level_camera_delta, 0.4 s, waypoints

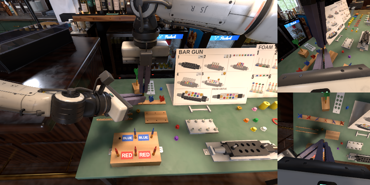R 18 285 319, 0 100 0, 100 0 4, 6. L 9 329 311, 64 50 58, 67 0 -74, 7. Base. Camera 1351, 0 69 72, 100 0 0

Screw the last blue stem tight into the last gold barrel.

R500500500500610500494 L500500500500500500493 B500500500
